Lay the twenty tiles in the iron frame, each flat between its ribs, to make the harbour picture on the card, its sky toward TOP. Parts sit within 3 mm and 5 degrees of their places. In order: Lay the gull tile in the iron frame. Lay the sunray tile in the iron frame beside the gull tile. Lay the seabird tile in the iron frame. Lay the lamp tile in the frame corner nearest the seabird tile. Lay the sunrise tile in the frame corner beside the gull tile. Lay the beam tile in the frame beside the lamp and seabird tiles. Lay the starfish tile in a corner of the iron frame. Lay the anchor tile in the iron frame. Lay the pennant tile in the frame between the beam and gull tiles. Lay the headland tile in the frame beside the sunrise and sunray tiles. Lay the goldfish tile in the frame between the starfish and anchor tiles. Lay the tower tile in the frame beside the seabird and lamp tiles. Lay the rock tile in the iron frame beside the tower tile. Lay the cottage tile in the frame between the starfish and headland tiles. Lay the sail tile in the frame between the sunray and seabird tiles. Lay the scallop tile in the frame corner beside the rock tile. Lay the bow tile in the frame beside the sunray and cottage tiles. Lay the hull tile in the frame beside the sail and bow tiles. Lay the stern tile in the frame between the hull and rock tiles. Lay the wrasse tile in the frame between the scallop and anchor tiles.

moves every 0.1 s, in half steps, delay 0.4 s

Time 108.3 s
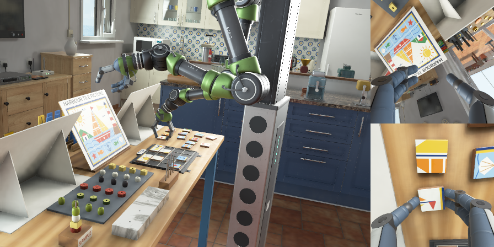C515 R485640706500600500597500478046t500468645i512530647m488531647e561549650 L432553577434566536428458445054t500536645i512465647m488466646e555538524

R502472496500498500500
R501456489500488500500
R497452476500470500500
R496454456501442501500
R491462436500416503500
R488470423500394503500
R485478414500384503500
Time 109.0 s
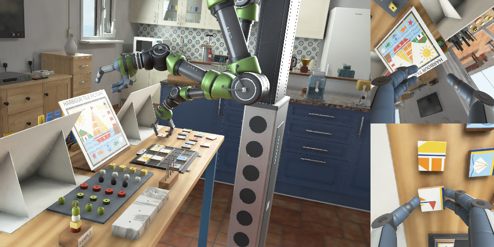C515 R485635705501600500598500482045t500469645i512530646m488531646e563549649 L432553578434566536428458445054t500536645i512465647m488466646e555538524

R484484410501378504500
R484488410501376504500
R484492407503376503500
R484496407503376503500
R487500407503376500500
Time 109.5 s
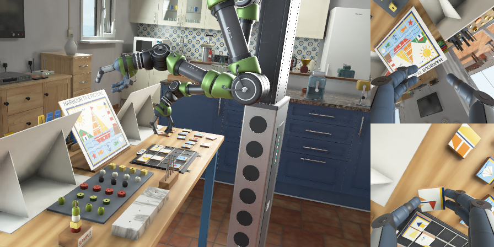C515 R483629690499600502588500547045t500469645i512530646m488531646e565549647 L432553577434566536428458445054t500536645i512465647m488466646e555538524

R486500408503376500500
R486502408506376500500
R486506408506376500500
R487508407507376499500
R486510408507378499500
